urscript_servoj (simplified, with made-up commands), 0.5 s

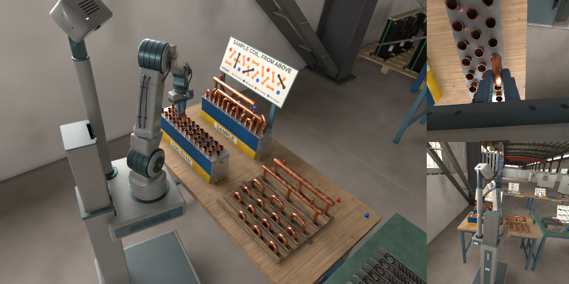R joints -34 10 16 119 -4 52 131, 322 297 247, -1 -1 -100, -98 -19 1, 15. Torso joints 536. Base. Camera -142 -850 1097, 38 67 -64, 89 -45 6
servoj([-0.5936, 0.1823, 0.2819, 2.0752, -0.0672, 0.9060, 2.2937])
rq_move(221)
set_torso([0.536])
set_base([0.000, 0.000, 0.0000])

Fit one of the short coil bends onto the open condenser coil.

servoj([-0.7841, 0.4092, 0.3361, 1.7500, -0.1522, 1.0205, 2.5610])
rq_move(255)
set_base([0.000, 0.000, 0.0001])
